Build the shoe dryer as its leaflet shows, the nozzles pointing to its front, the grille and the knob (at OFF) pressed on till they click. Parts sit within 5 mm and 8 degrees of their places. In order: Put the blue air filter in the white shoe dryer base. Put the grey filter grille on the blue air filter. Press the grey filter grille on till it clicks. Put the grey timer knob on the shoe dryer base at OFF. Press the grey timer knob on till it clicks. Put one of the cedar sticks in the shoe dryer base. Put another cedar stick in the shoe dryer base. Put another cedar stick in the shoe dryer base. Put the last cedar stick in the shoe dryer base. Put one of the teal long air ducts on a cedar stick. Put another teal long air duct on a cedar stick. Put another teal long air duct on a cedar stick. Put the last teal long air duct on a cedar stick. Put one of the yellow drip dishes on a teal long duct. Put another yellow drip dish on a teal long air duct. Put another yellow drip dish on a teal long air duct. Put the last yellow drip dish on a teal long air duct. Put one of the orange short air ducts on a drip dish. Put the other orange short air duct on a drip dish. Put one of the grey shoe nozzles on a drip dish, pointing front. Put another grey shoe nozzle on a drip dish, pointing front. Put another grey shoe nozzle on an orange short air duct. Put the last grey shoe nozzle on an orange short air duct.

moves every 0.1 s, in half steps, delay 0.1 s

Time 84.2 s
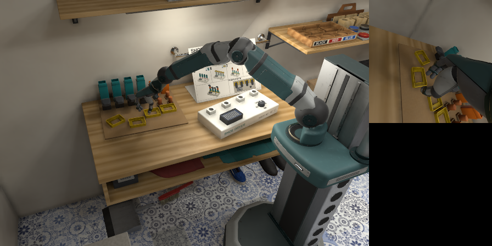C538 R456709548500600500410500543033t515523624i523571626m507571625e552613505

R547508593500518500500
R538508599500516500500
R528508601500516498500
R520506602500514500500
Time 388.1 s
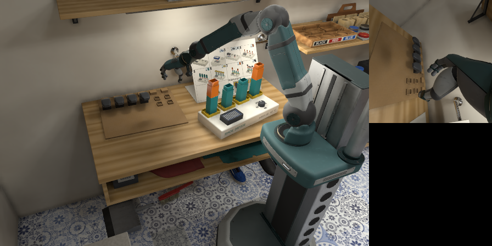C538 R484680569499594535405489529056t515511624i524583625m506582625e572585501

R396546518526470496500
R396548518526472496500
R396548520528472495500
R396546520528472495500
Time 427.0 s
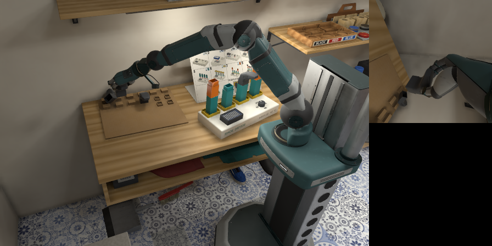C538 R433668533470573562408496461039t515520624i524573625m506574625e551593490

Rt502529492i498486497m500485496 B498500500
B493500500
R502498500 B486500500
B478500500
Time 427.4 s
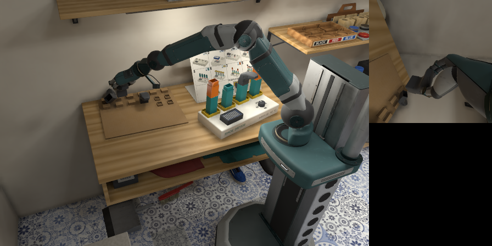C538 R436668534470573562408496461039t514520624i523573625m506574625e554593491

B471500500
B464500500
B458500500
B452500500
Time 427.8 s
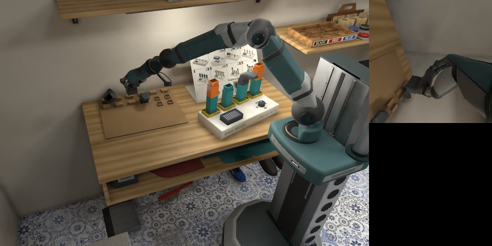C538 R449668540470573562408496461039t514520624i523573625m506574625e568593496

B446500500
B441500500
B437500500
B433500500
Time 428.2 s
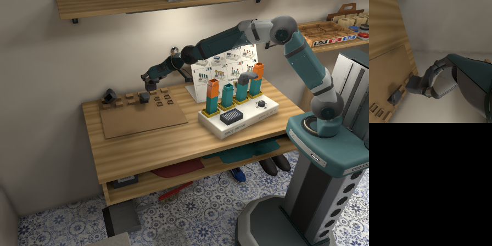C538 R473668549470573562408496461039t514520624i523573625m506574625e591593506

B431500500
B429500501
B428500501
B427500500
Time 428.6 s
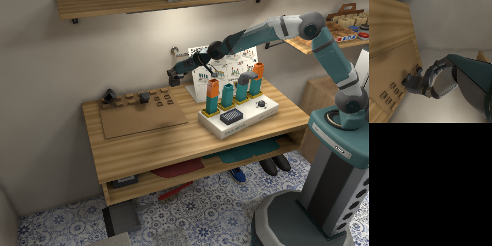C538 R501668560470573562408496461039t514520624i523573625m506574625e619593517

B427500500
B429500500
B431500500
B434500500
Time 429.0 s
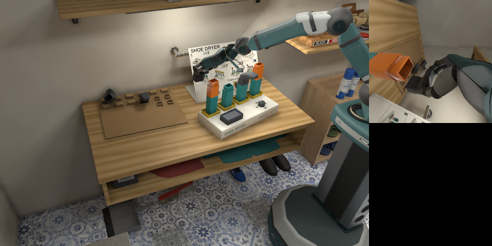C538 R530668572470573562408496461039t514520624i523573625m506574625e648593528

B437500500
B441500500
B447500500
B453500500
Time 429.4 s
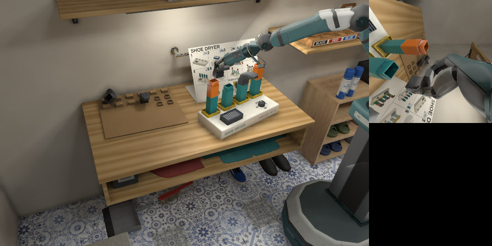C538 R551668580470573562408496461039t514520624i523573625m506574625e666593536

B458500500
B464500500
B471500500
B479500500
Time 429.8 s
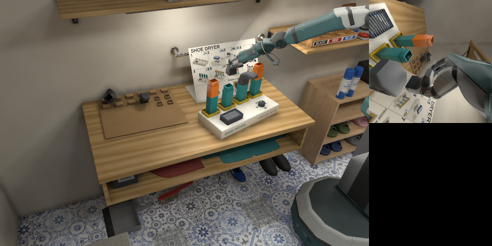C538 R568668587470573562408496461039t514520624i523573625m506574625e686593544

B487500500
B494500500
hold
hold
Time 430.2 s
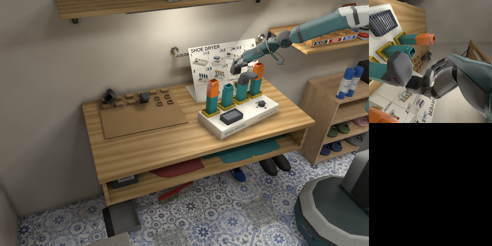C538 R571668588470573562408496461039t514520624i523573625m506574625e689593545

hold
hold
R500482500
R500464500
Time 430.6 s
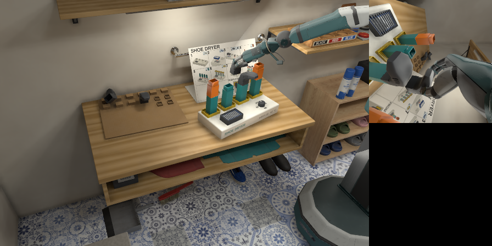C538 R571668588470573562408496461039t514520624i523573625m506574625e689593545

R500442498
R499432494
R489460471500496500500
R480502445500492500500
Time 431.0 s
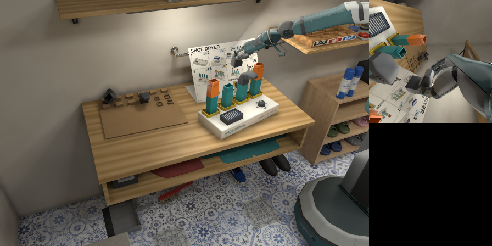C538 R570656586469573561409495459039t514520624i523573625m506574625e692590543

R472534432500490500500
R471550428498488500500
R474554431498490500500
R477548439498490500500
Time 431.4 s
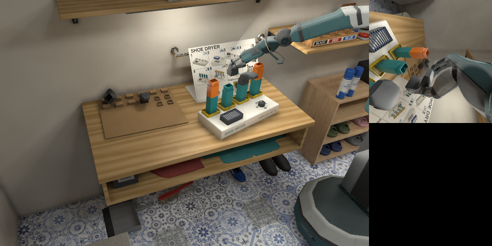C538 R565663573465573558412495453039t514520624i523573625m506574625e689592541

R484536452500492500500
R488524468
R495512483
hold
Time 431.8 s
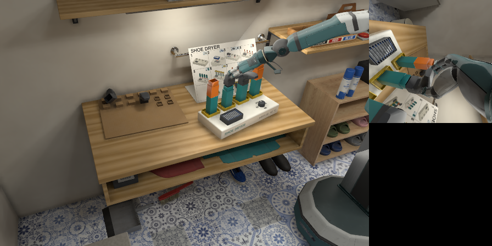C538 R562670564462574556414495449039t514520624i523573625m506574625e685595538

R500500498500500500500
hold
hold
hold
R512502498504498511500
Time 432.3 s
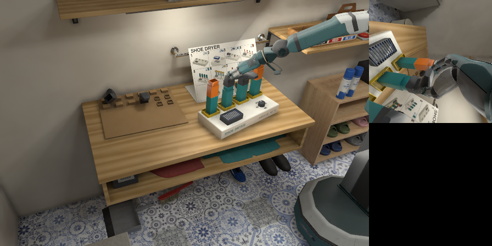C538 R561671564462574556414495449039t514520624i523573625m506574625e684596538

R519506495508498521500
R519506495505498519500
R512508498502500512500
R500506502501500506500
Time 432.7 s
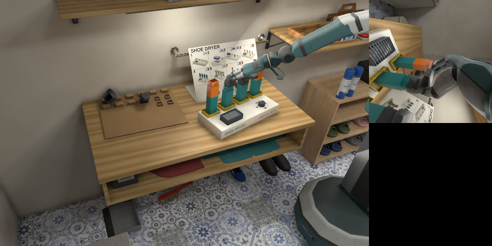C538 R564672563453566558416486448039t514520624i523573625m506574625e687593537

R494504503
R494500501500500498500
R494500501499500494500
R492500501498500490500
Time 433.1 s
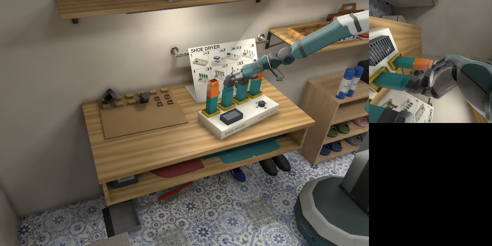C538 R563672563453566558416486448039t514520624i523573625m506574625e687594538

R490500502498500486500
R490500502497500484500
R494500501498500486500
R498500500499500492500
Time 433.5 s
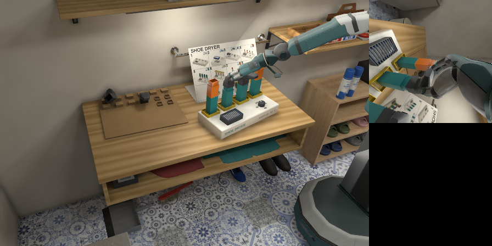C538 R562673564461572557415495448039t514520624i523573625m506574626e684596538

hold
hold
R500508500
R500516500
R500520500
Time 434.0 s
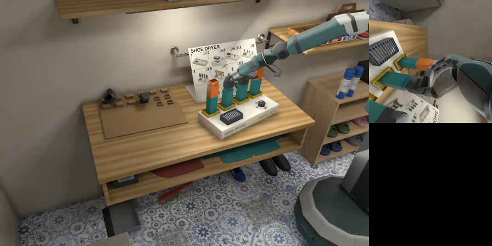C538 R562674564462573557415496448039t514520624i523573625m506574626e683597538

R500518500
R500510500
hold
Rt502528493i499486497m499485495
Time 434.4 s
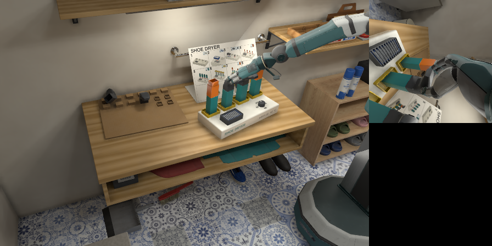C538 R562677564462573557415496448039t514520624i523573625m506574626e683597538

hold
Rt502521495i499490498m500488496
Rt500508499i500497500m500496499
Rt500499500i500501500m500501500
Rt500497500i500503500m500503500
Rt500496500i500505500m500505500
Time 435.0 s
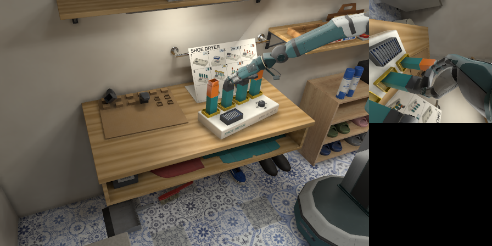C538 R562677564461573557415496448041t514518625i524574626m506575626e683597538

Rt500493500i500508500m500508500
Rt500495500i500505500m500504500
Rt501498500i500502500m500501500
R500498500
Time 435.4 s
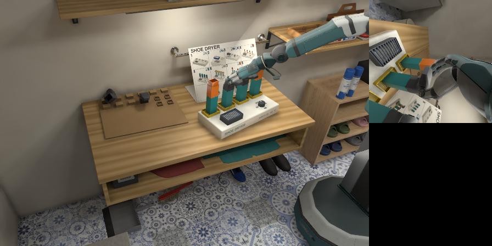C538 R562677564461573557415496448055t514512625i524581625m506582626e683597538

R500484500
R500464500
R501442504
R503434516502500500500t500499500i500502500m500502500
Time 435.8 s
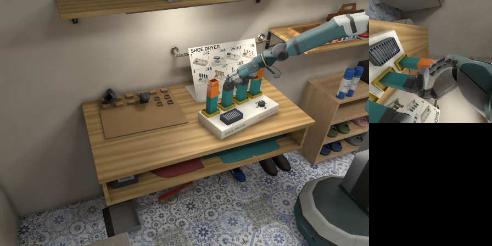C538 R562672564461573557415496448054t515512625i524581625m506581626e685595538

R505462550506504501500
R506500582511506502500
R505520597511508504500
R505524599511508504500
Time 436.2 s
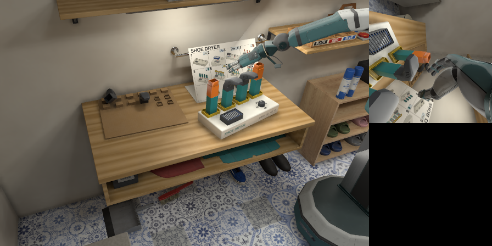C538 R562665573462570561414497450056t515511625i524583625m506583626e686595541

R508522594513508504500
R509522586511506502500
R505516566509506503500
R504512544507504503500
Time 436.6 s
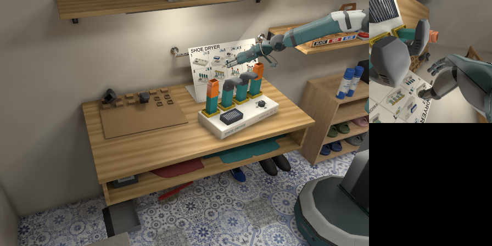C538 R564671595465563569411499455056t515511625i524583625m506583626e683599548

R502504524
hold
hold
hold
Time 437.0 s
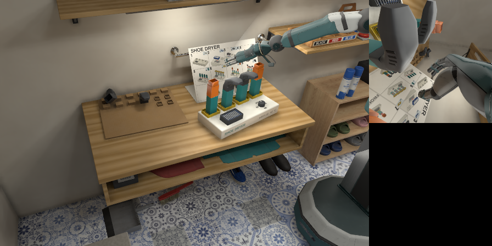C538 R564671599465561571410499456056t515511625i524583625m506583626e683600550

hold
hold
R502502500
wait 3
B502500500
B507500500
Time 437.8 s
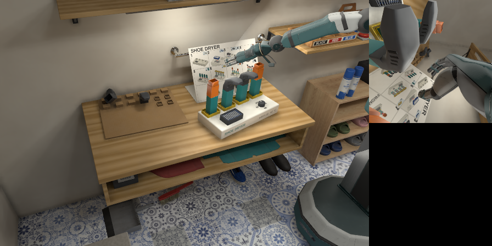C538 R564672599465561571410499456056t515511625i524583625m506583626e683600550

B516500500
B525500500
B533500500
B540500500
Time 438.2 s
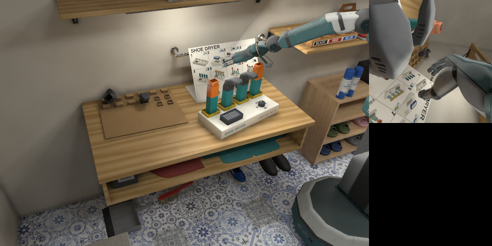C538 R559671597465561571410499456057t515511625i524583625m506583626e677600547

B546500501
B552500501
B558500501
B563500500
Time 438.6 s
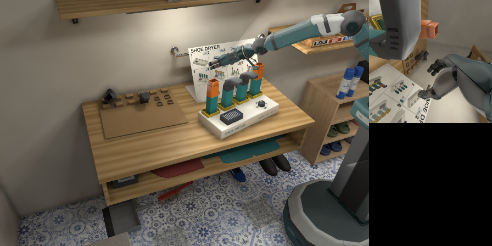C538 R538671588465561571410499456057t515511625i524583625m506583626e653600538

B567500500
B569500500
B571500501
B572500501
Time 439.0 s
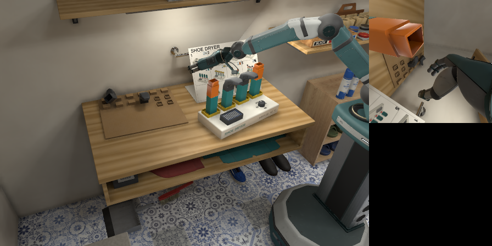C538 R514672579465561571410499456057t515511625i524583625m506583626e633600529

B571500501
B569500500
B567500500
B564500500
